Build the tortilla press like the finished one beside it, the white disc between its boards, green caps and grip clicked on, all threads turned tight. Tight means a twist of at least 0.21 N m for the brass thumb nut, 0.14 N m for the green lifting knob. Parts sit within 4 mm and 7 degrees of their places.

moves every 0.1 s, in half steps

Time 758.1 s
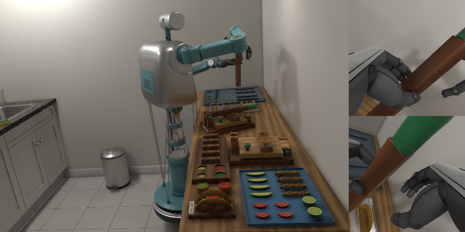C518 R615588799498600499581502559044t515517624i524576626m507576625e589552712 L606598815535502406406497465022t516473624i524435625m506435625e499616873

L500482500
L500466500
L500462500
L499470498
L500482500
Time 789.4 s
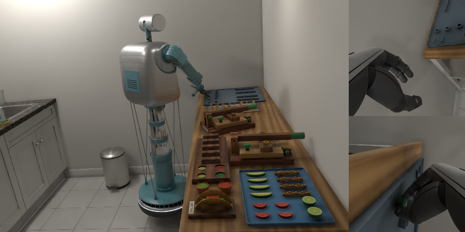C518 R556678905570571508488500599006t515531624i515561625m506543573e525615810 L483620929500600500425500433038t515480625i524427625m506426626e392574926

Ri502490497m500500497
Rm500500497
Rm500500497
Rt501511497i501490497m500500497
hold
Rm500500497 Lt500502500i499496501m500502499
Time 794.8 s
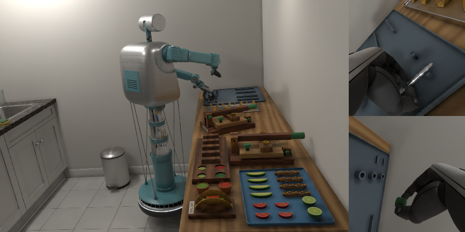C518 R581636903561570537448500585006t515532624i516561625m506545563e559585796 L554680872500600500401500516004t518467606i518439608m506457574e465605891

Lt500499500i501505500
Lt500499500i501505500
Lt500498500i500505500
Lt500497500i500505500
Lt500497500i500505500
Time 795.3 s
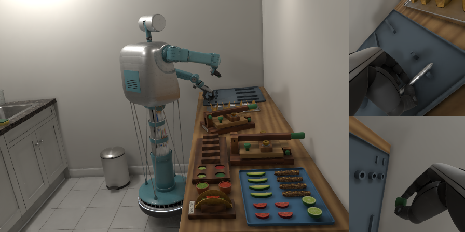C518 R581636903561570537448500585006t515532624i516561625m506545563e559585796 L554680872500600500401500516000t518465607i519445608m506457574e465604891

Lt500500499i500501499
Lt500498498i500502498m500500499
Lt501496497i501504497m500500497
L500502500t501495497i501505497
Lt501494497i501506497m500500497
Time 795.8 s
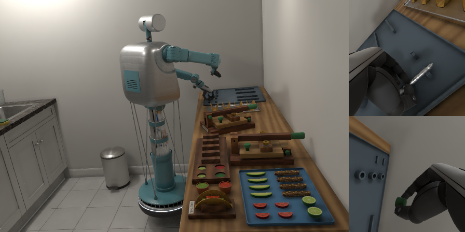C518 R581636903561570537448500585006t515532624i516561625m506545563e559585796 L554680872500600500401500516000t518464606i519446608m506457572e465605891

Lm500500497
Lt500495498m500500497
Lm500500497
Lm500500497
L500500500
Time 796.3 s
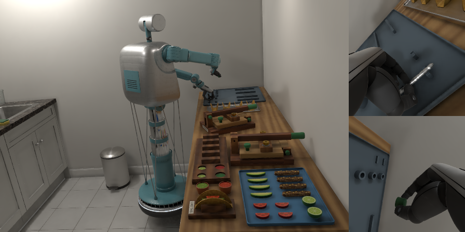C518 R581636903561570537448500585006t515532624i516561625m506545563e559585796 L554680872500600500401500516000t518464606i519447608m506456567e465605891

L498484501m500500497
L497460505
L489430515
L477410525m500499498e471458568
L470402532e466452570
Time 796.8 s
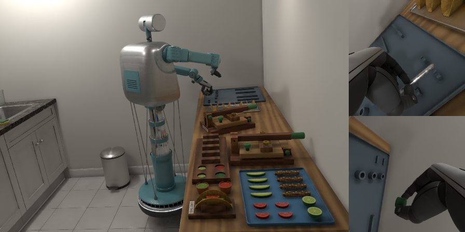C518 R581636903561570537448500585006t515532624i516561625m506545563e559585796 L552667875500600500401500515000t518464606i519447608m506456564e461599900

L467400535e463450564
L469400535e465450557
L471402534e468450549
L476420527
L482442519
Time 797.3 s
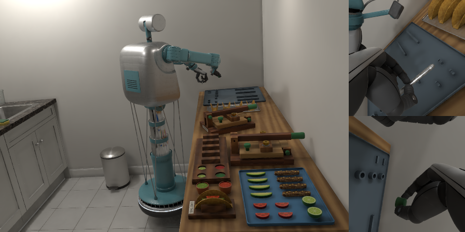C518 R581636903561570537448500585006t515532624i516561625m506545563e559585796 L544642884501600500401501515000t518464606i519447608m506455563e453587914

L489468509
hold
L501498502
hold
hold
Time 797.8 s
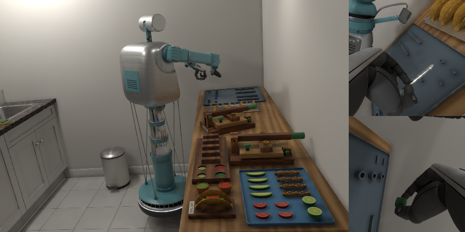C518 R581636903561570537448500585006t515532624i516561625m506545563e559585796 L543638885500600500401500516000t518464606i519447608m506455563e451585916

B499498498
B497493494
R500500497 B494486488
B490480482
B487474477
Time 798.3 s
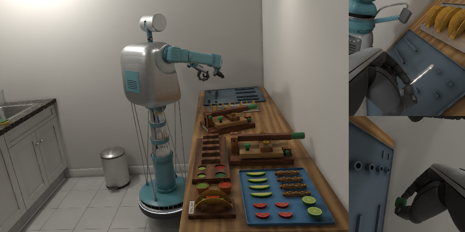C518 R588636890562570534452500588006t515532624i516561625m506545563e560585787 L548638874500600500402500520000t518464606i519447608m506455563e457585910

B485469472
B482463468
B479458463
B477454459
B475450455
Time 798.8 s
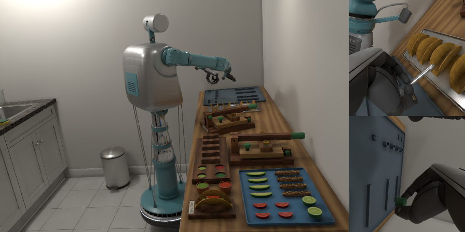C518 R604636845566570525464500593006t515532624i516561625m506545563e563585749 L563638834500600500406500533000t518464606i519447608m506455563e477585884

B473447452
B471444449
L499498498 B469441447
B468439445
B468438444
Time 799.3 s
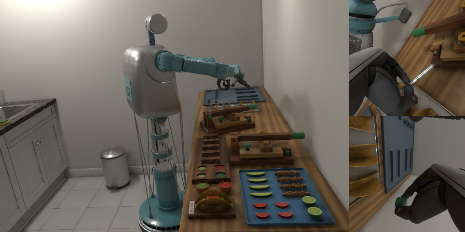C518 R617636776570570511484500599006t515532624i516561625m506545563e557585691 L574638774500600500415500552000t518464606i519447608m506455563e499585842

B468438443
B468438443
B468439444
Lt501495499i502506496 B468440446
B469441447
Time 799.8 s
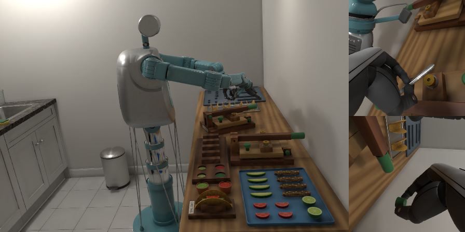C518 R614636702571570496506500600006t515532624i516561625m506545563e537585632 L572638709500600500428500569000t518464606i520447608m506455563e514585791

B471443449
B473447452
B475450455
B477454459
B479459463
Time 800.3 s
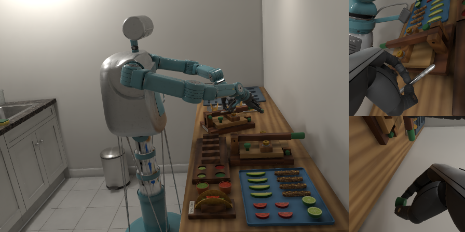C518 R600636643569570484523500597006t515532624i516561625m506545563e511585586 L560638657500600500441500581000t518464607i521447608m506455563e517585747

B482464467
B485469472
B488474477
B490480482
B493486488
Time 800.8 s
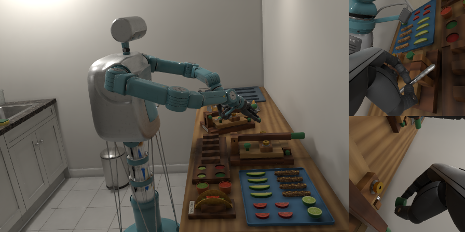C518 R589636613567570477532500595006t515532624i516561625m506545563e493585563 L550638631500600500449500586000t518464607i521447608m506455563e516585722

B497493494
hold
hold
hold
hold
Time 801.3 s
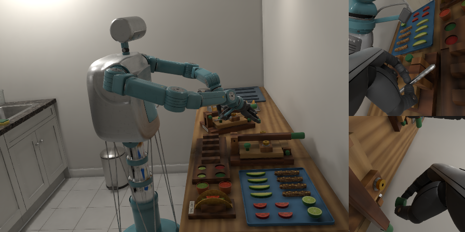C518 R588636612567570477533500595006t515532624i516561625m506545563e492585561 L550638630500600500449500586000t518464607i521447608m506455563e516585720

hold
hold
hold
R493502495509510508500 L507500505500488500500
R485504489520520517500 L514498509500474500500
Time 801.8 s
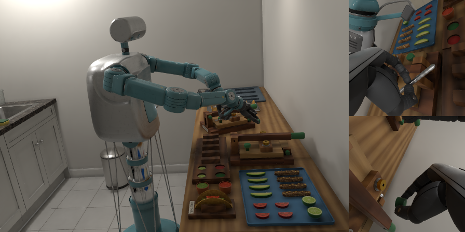C518 R587637611563574477537497593006t515532624i516561625m506545563e491585561 L551638631500600500444500583000t518464607i521447608m506455563e515585720

R477508483528530526500 L522500516500460500500
R474508480536536532500 L528500520500448500500
R470510475542542535500 L531500523500442500500
R469512474543542537500 L533506522500440500500t502496498
R469512474543542537500 L531532520500442500500
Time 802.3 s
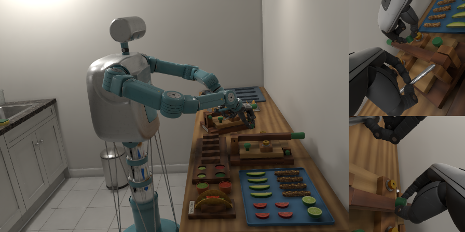C518 R578640605531595491570484570006t515532624i516561625m506545563e487588556 L559639636500600499412500547000t519464607i521447608m506455563e515587719

R469512474542542535500 L528562520500446500500e492530473
R471514473540544537500 L523578517502456499500e488534471
R471516473541542538500 L516578512502466499500e488536471
R468516472543542537500 L509562508500480500500
R466516471542542535500 L503544503
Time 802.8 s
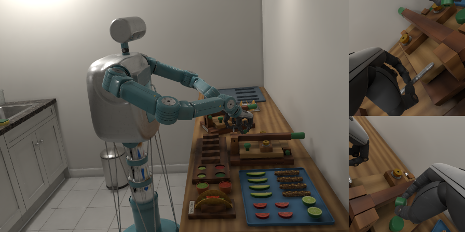C518 R569644600500597523595492531006t515532624i516561625m506545563e482592550 L563657640500600500401500517000t519464607i521447608m506455563e512596712

R466516471542542535500 L500520500
R466518471543542537500e472510474 L500506500
R466518471541542538500
R465520472540542537500
R466520474540542534500
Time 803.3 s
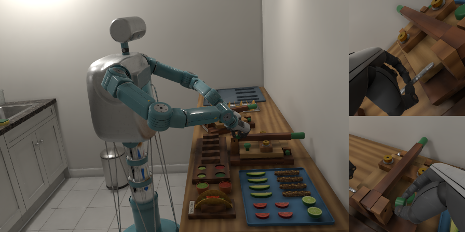C518 R559648594487578561598521495006t515532624i516561625m506545563e474596543 L563659639500600500402500518000t519464607i521447608m506455563e511597711

R468522475536538532500
R478530484524524521500
R492538494 L500500500
R499528498501502502500
hold
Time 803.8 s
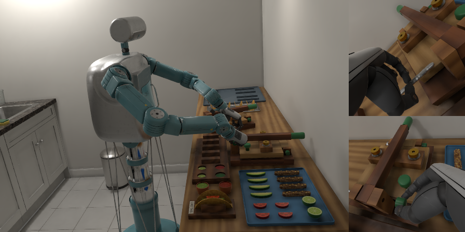C518 R555655591488567574593534484006t515532624i516561625m506545563e469600541 L563659640500600500402500518000t519464607i521447608m506455563e511597711

hold
R498500501
hold
L499500496502500499500
L498498491504500499500
L499498490507500499500
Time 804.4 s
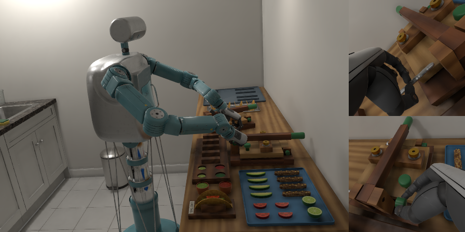C518 R555655591488567573593534484006t515532624i516561625m506545563e469600541 L563659638500600502402500518000t519464607i521447608m506455563e511597710

L501498492
L500500494
L500500500502500499500
hold
hold
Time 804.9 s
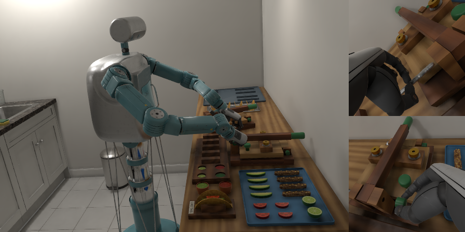C518 R555655591488567573593534484006t515532624i516561625m506545563e469600541 L563659638501600504402500518000t519464607i521447608m506455563e512597708

L500500500503498500500
L500500500504496499500
hold
hold
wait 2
L498500494
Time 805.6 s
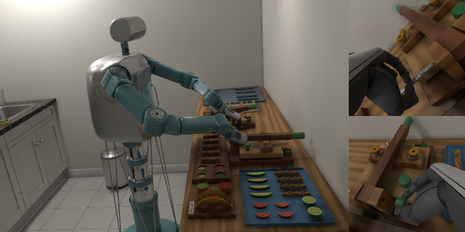C518 R555655591488567573593534484006t515532624i516561625m506545563e469600541 L563659638501600506401501516000t519464607i521447608m506455563e511597707

L497500487501500502500
L497500484
L500498484
L499498490
hold
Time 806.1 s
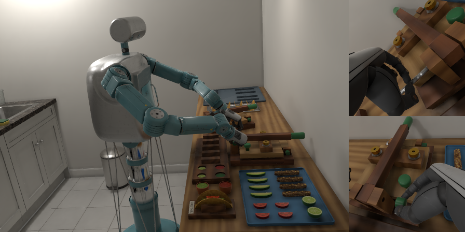C518 R555655591488567573593534484006t515532624i516561625m506545563e469600541 L563659634501600506401500516000t519464607i521447608m506455563e511597703

L500500500
hold
L499500498
L498500491
L497500484
L496500480
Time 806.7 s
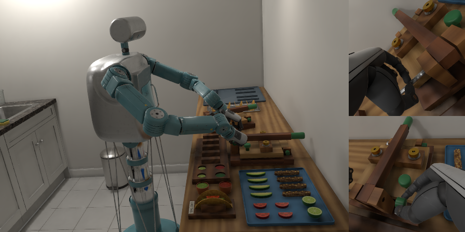C518 R555655591488567573593534484006t515532624i516561625m506545563e469600541 L562659632501600506401500516000t519464607i521447608m506455563e511597701

L496500480
L497500481
L498498483
hold
hold
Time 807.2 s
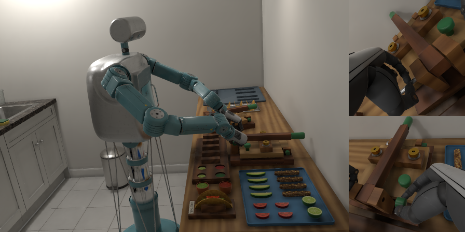C518 R555655591488567573593534484006t515532624i516561625m506545563e469600541 L562659628501600506401500516000t519464607i521447608m506455563e510597697

L500500500
hold
L499500498
L498500489
L497500479
L498500483
hold
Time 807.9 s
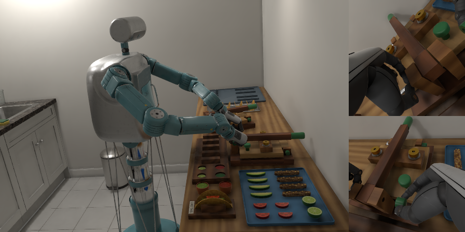C518 R555655591488567573593534484006t515532624i516561625m506545563e469600541 L561659625501600506401500516000t519464607i521447608m506455563e510597694

L500500500
hold
hold
Lt500499499i499502499
Lt500501500i500499500
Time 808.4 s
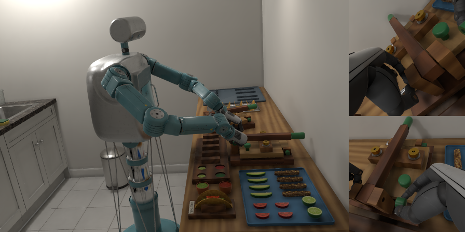C518 R555655591488567573593534484006t515532624i516561625m506545563e469600541 L561659625501600506401500516000t519465607i520447608m506455563e510597694

Lt500501500i500498500
Lt500502500i500497500
Lt500503500i500497500
Lt500506500i500493500m500500502
Lt499507500i499490500m500501506
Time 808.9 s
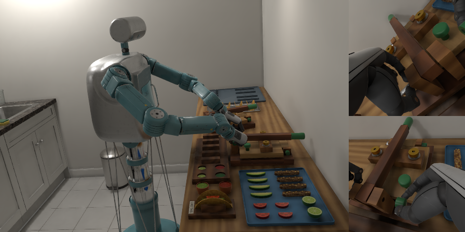C518 R555655591488567573593534484006t515532624i516561625m506545563e469600541 L561659625501600506401500516006t519469607i521441608m506456564e510597694

Lt499504500i498492500m500502507
Lm500501507
Lt499500500i498499500m500500505
Lm500499504
hold
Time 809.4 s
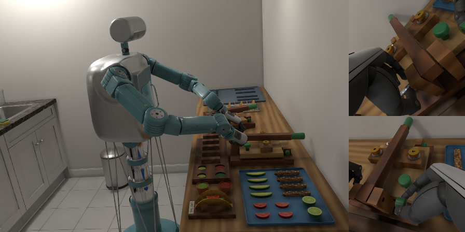C518 R555655591488567573593534484006t515532624i516561625m506545563e469600541 L561659625501600506401500516011t518472607i518435608m506457573e510597694

hold
L500480500
L500462503497500500500e513480515
L502464520483494502500
L503480537466488503500
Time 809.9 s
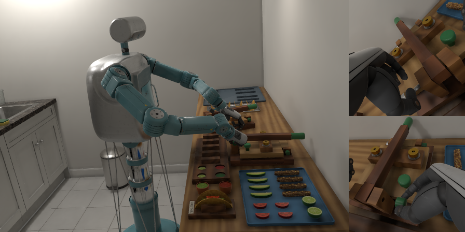C518 R555655591488567573593534484006t515532624i516561625m506545563e469600541 L561653627500600498401500513011t518472607i518435608m506456574e512595699

L506494553451482505500
L506504561444480506500
L504510563440480507500
L505512560440480507500
L505512557444480506500e453532586
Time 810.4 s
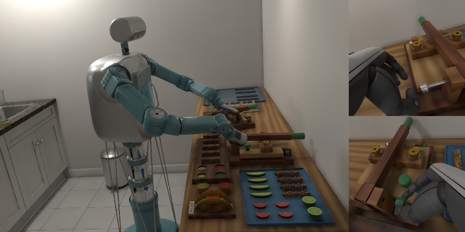C518 R555655591488567573593534484006t515532624i516561625m506545563e469600541 L563654641499586448400496495011t518472607i518435608m506456574e505605727

L504514550451482505500
L501522523469488504500
L499528498486496502500
L499520490
hold
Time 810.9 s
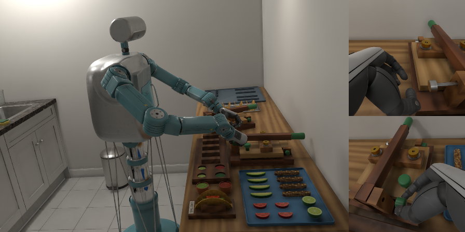C518 R555655591488567573593534484006t515532624i516561625m506545563e469600541 L563658644501574433401492490011t518472607i518435608m506456574e498611735

hold
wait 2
Li500499500
Lt513493502i499491503m500500505
Lt535477500i499463509m498490532
Lt546459489i502439500m497447551
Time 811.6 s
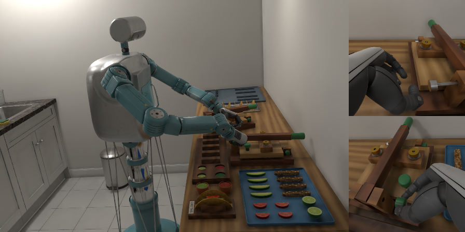C518 R555655591488567573593534484006t515532624i516561625m506545563e469600541 L563658644501574433401492490011t531466609i517423613m506457583e498611734

Lt536446475i507438489m498402530
Lt509444466i509458482m500401497
Lt491460474i508483488m501437476
Lt491479484i504494494m501486490
Lt495496498i498507507m500506505
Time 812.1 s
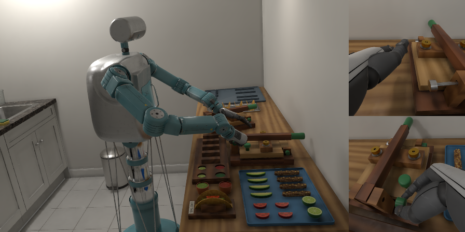C518 R555655591488567573593534484006t515532624i516561625m506545563e469600541 L563658644501574433401492490028t560399575i526360600m504351606e498611734

Lt499514509i491537525m499546521
Lt489529514i491571528m500588501
Lt477542510i495582516m502590468
Lt468544497i499556503m503560453
Lt473532494i500526497
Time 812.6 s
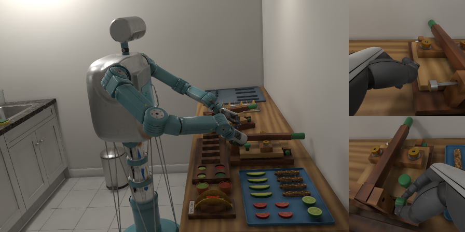C518 R555655591488567573593534484006t515532624i516561625m506545563e469600541 L563658644501574433401492490000t538437587i517441627m505452591e498611734

Lt486517495i500509498
Lt494506498i501506498m500502493
L500500497t498502499m500500495
L497502484t498502499
L495502470i500499500
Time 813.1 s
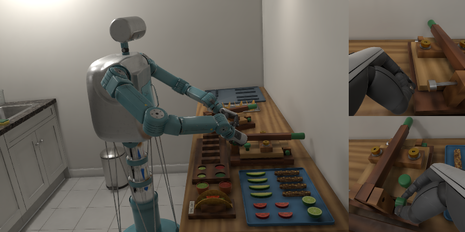C518 R555655591488567573593534484006t515532624i516561625m506545563e469600541 L563658643501574433401492490000t523456581i518453624m506457575e498611733

L495498464i499498501
L495494467t499500499i499498501
L498492473
L498492480
L498494486
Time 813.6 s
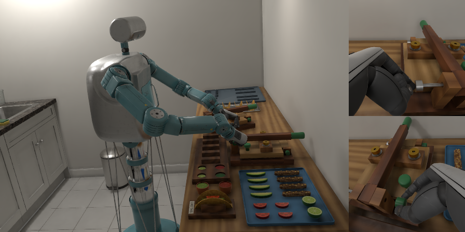C518 R555655591488567573593534484006t515532624i516561625m506545563e469600541 L562657635501574433401492490000t521456580i517453624m506456575e499612727

hold
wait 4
L501500502
hold
hold
hold
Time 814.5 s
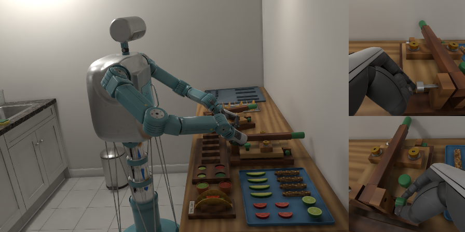C518 R555655591488567573593534484006t515532624i516561625m506545563e469600541 L562657635501574433401492490000t521456580i517453624m506456575e499613727

L499500493
L497500484
L496500477
Rt500510497i501489496 L496500477e507498483
L496500480
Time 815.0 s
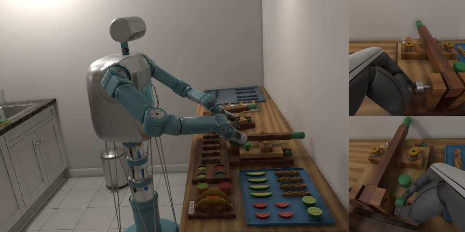C518 R555655591488567573593534484006t515532624i515561625m506545563e469600541 L561657630501574433401492490000t521456580i517453624m506456575e499613724

L497500481
L498500486
L499500493
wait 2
L499500498
L500500503
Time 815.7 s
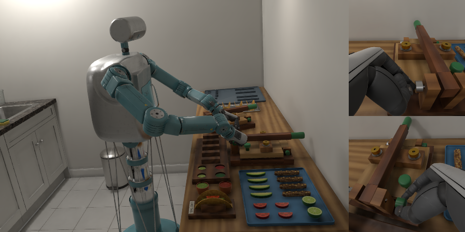C518 R555655591488567573593534484006t515532624i516561625m506545563e469600541 L561657628502574433401493489000t521456580i517453624m506456575e500613722

hold
hold
Li500498501
hold
R501500502
R502504511500502500500
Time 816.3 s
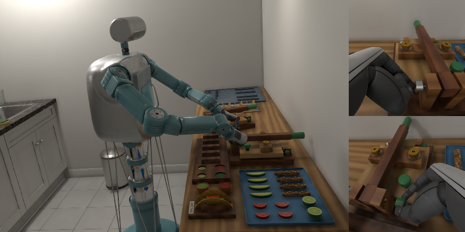C518 R555655591488567573593534484006t515532624i516561625m506545563e469600542 L561657629501574433401492490000t521456580i517451625m506456575e500613722

R503506521
R503508524500504500500 Li500501500
R503506521
R501504513500502500500
hold
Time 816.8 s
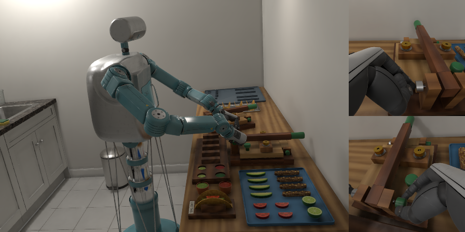C518 R556656596490567574592534482006t515532624i516561625m506545563e470601543 L561657629501574433401492490000t521456580i517452625m506456575e500613722

hold
hold
R503500500503496500500t502511497i502490497
R504500502504494499500
R502502506
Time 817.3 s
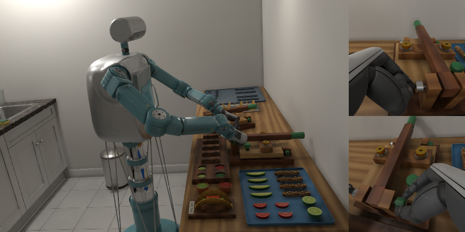C518 R556656597488566575593534485006t515532624i516561625m506545563e471602544 L561657629501574433401492490000t521456580i517453624m506456575e500613722

R501502507 Li499499500
R501500507
R502500509
R502500509500498500500
R501500507
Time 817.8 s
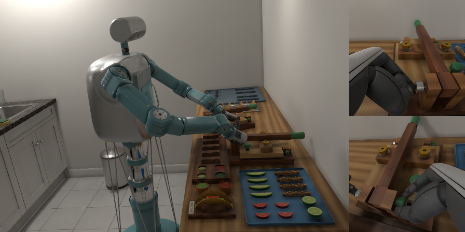C518 R557656599488566575593534486006t515532624i516561625m506545563e472602545 L561657629501574433401492490000t521456580i518454624m506456575e500613722

Li500498501
hold
hold
L499500498
L499500496
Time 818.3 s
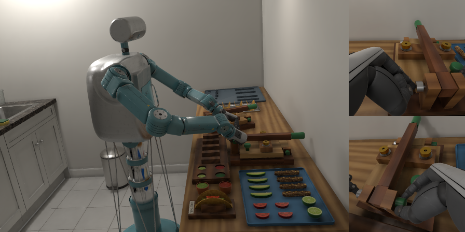C518 R557656599487566574593534486006t515532624i516561625m506545563e472602545 L561657628501574433401492490000t521456580i518452625m506456575e500613722

R499502498 L499500493
L500500494
hold
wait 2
L499500498
R500498503 Li499500500
